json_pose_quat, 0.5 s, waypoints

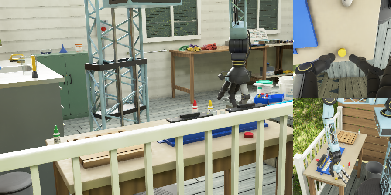R 516 217 44, 1 -1 -100, -89 45 -1, 37, tips 0 -31 176, 30 125 157, 0 29 178, -30 122 160. Camera 1372 -1140 432, -72 66 -21, 68 73 -5
{"arm": {"position": [0.516, 0.217, 0.044], "rotation": [0.000, 0.526, -0.851, 0.006], "gripper": 0.037, "thumb": [0.000, -0.031, 0.176], "index": [0.030, 0.125, 0.157], "middle": [0.000, 0.029, 0.178], "ring": [-0.030, 0.122, 0.160]}}

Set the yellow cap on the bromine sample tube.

{"arm": {"position": [0.516, 0.216, 0.025], "rotation": [-0.001, 0.526, -0.851, 0.005], "gripper": 0.035, "index": [0.030, 0.124, 0.157], "middle": [0.000, 0.028, 0.178], "ring": [-0.030, 0.127, 0.156]}}
